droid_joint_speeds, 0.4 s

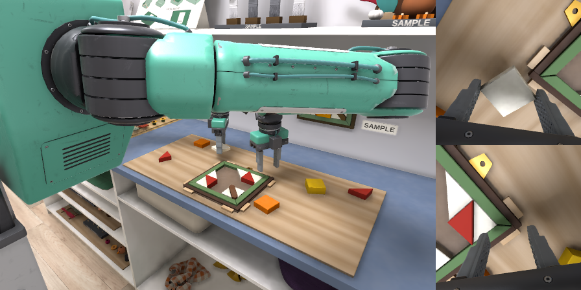R joints 84 45 -105 104 79 -73 2, 560 -223 67, 3 -2 -100, 87 -49 3, 50. L joints 73 15 -89 84 -106 84 7, 599 -2 63, 0 0 -100, -88 -47 0, 71. Torso joints 667. Base. Camera -138 -569 484, 72 57 -41, 61 -79 -2

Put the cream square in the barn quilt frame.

[0.00, 0.26, 0.03, -0.24, 0.16, 0.03, -1.25, 0.55, -0.07, -0.23, -0.03, 0.16, -0.11, 0.08, 0.74, 0.44, 0.000, 0.000, 0.000, 0.000]
